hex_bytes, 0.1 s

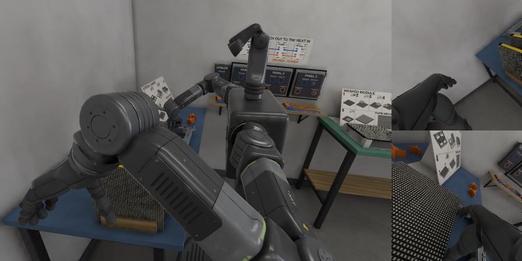R -109 582 1151, -9 100 2, 21 0 98, 94, tips 15 -8 124, 23 101 126, 6 101 126, -10 40 66, -22 39 59. L -183 301 259, 0 100 0, 99 0 -13, 96, tips 15 12 123, 21 -106 124, 4 -106 125, -13 -107 122, -28 -104 102. Base. Camera 651, 3 44 90, 100 -7 0

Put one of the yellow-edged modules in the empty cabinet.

8D57E981C80683180403C800800800800800800800800800800800800800800800800800800800800800000800800800800800800800800800800800800800800800800800800
